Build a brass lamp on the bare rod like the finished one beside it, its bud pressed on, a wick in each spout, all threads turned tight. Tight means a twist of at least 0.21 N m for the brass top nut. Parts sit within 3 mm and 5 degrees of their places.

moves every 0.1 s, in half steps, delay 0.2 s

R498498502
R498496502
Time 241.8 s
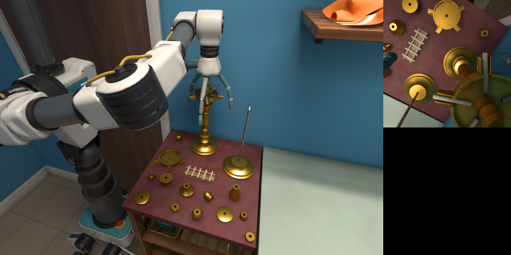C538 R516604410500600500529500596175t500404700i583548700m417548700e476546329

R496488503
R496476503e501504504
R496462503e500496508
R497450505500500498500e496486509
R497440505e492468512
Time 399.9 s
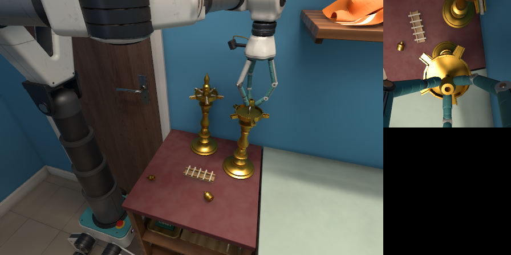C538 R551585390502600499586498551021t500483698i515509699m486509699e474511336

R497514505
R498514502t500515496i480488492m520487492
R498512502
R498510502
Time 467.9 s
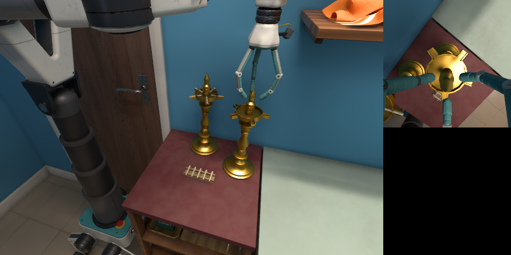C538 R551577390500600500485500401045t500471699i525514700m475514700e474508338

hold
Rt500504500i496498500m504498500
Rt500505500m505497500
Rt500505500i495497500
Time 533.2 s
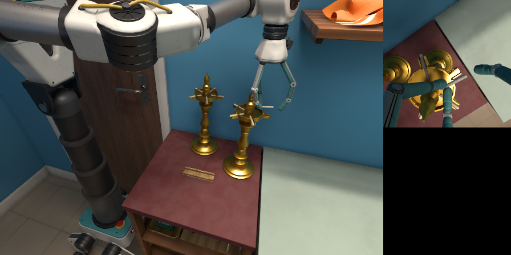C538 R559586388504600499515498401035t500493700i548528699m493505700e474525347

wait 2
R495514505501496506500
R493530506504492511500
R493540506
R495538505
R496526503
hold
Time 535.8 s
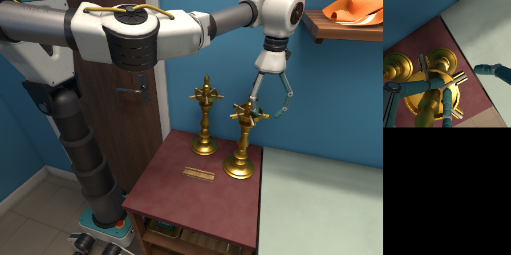C538 R558593388499600501518501402039t500489700i548528699m491505700e473527351

hold
Rt500504499m502498499
Rt500505498m503497498
Rm504496498
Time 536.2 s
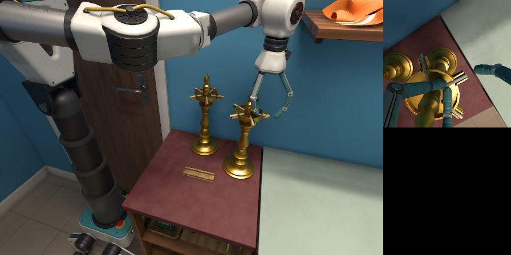C538 R558593388499600501518501402035t500492700i548528699m493505700e473527351

Rt500505499m504495498
Rt500503499m504494498
Rt500502500
hold
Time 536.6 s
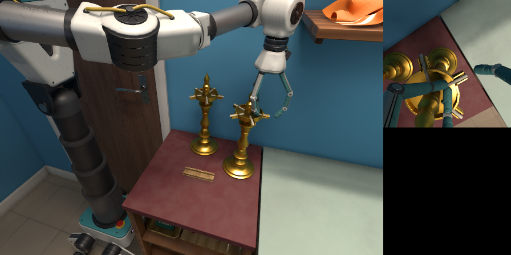C538 R558593388499600501518501402033t500495699i548528699m494504700e473527351

hold
R498498502500498500500
R500498502500496500500
hold
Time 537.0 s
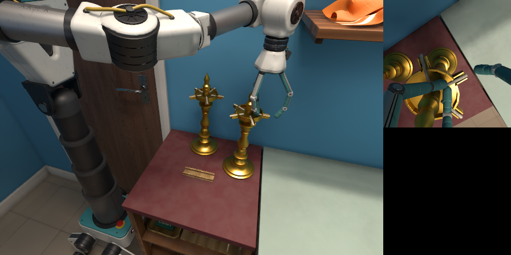C538 R558593388499600501518501402033t500494700i548528699m495503699e474527351

R500498502
hold
hold
hold
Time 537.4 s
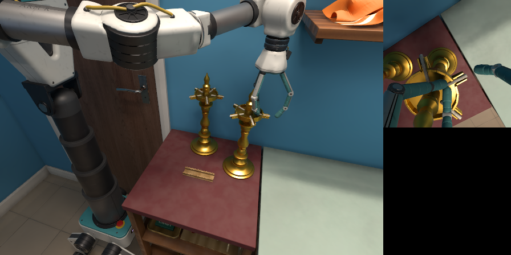C538 R558593388499600501520501402033t500494700i548528699m494503699e474526352

Rt500498499m497502499
hold
Rt500498499
Rt500496500m496502500
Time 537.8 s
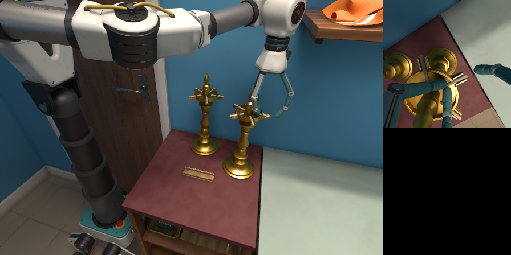C538 R558593388499600501520501402034t500493699i548528699m493504699e474526352

Rt500495501m496502501
Rm497502501
Rm499501501
hold
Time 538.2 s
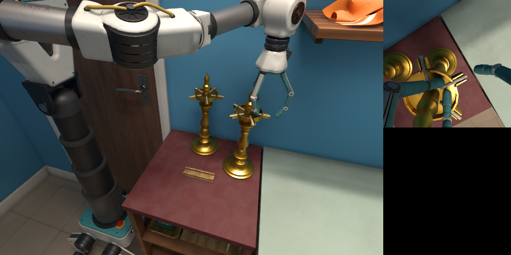C538 R558593388499600501520501402041t500488699i548528699m489506699e474526352

hold
R496484501
R496468501500498500500
R498444502500488500500e505460505
R498424502500476500500
R500404502500456500500
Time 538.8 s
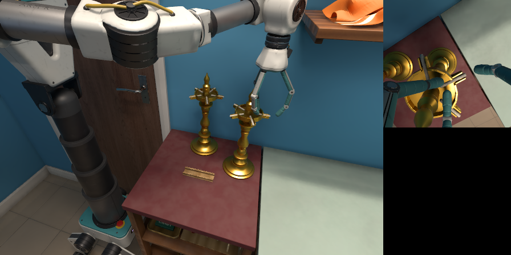C538 R558591388499600501520501402042t500487700i548528699m488507700e474526352

R500394502500440500500
R500400500500438500500
R498416502500446500500
R496444503500464500500
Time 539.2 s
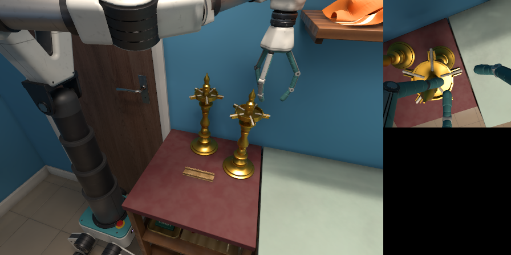C538 R559577388499600501542501409042t500487700i548528699m488507700e475517352

R496468503
hold
hold
R496498501
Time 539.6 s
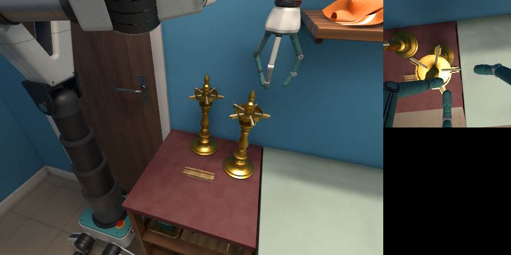C538 R559568388499600501559501419042t500487700i548528699m488507700e475511354

hold
R494498499t500487500i474485500m489506500
R483494489500498500500t500481500i479488500m484509500
R470490476500494500500t500478500i488493500m481511500
R449490452500484502500t500482500i507504500m483510500e493526389
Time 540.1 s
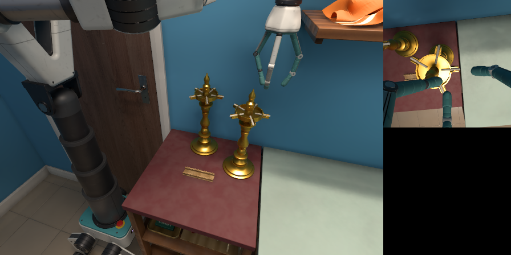C538 R559568388499600501559501420041t500480700i536521700m483509700e475510355

R428492431500474502500t500483500i514508500m484509500e488516355
R408504413500466502500t500483500i515509500m484509500e471508324
R394516406500462500500t500487500i512507500m488507500e454494311
R386524406500462498500e446490321
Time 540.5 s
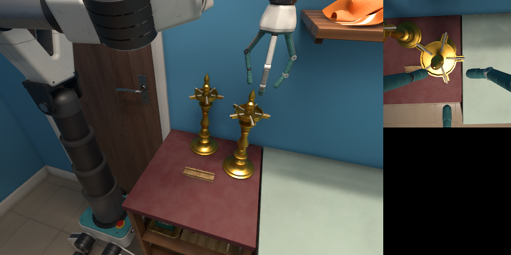C538 R552567381499600500566501425077t500455700i539522700m461522700e474514340

R383526412500464500500e438500341
R399522429500472500500e443506377
R421514447500480500500
R451508471
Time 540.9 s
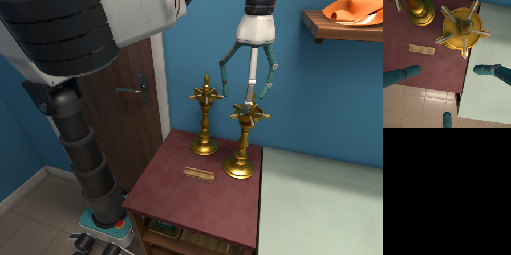C538 R536570366500600500580499440097t500445700i548528700m452527700e467513311

hold
hold
hold
R498498502
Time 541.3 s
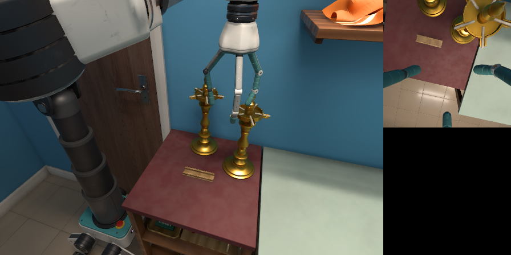C538 R528572360501600500584499445098t500445700i548528700m452527700e461514300

hold
hold
hold
hold
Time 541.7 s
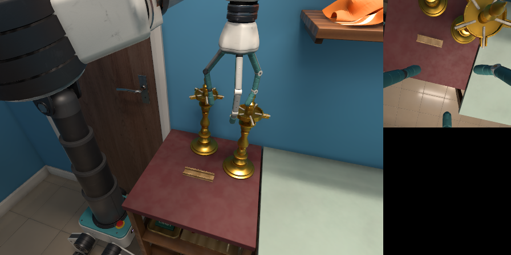C538 R528572360500600500584500445098t500445700i548528700m452527700e461514300

hold
hold
hold
hold
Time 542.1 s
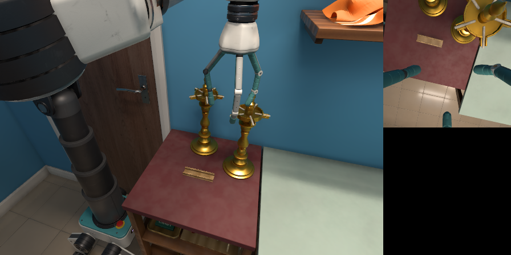C538 R528572360500600500584500445098t500445700i548528700m452527700e461514300

done
